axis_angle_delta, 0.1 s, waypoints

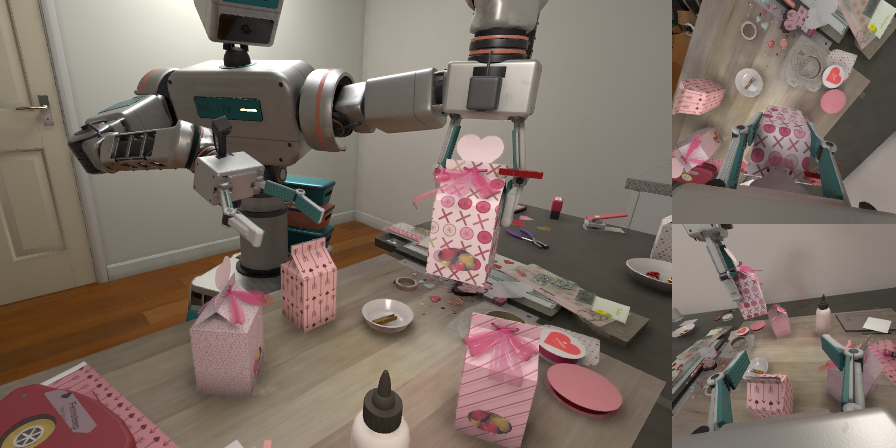R 560 400 942, 24 91 -34, 97 -26 0, 118. L 510 655 993, 1 1 -100, 15 99 1, 72. Camera 1026 664 1133, -87 -35 -33, -38 92 3

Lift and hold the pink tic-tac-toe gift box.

right position: 0.0 0.0 0.1
left position: 2.2 -11.6 0.8; rotation: -0.05 0.14 -0.99 3.8; gripper: 7.0
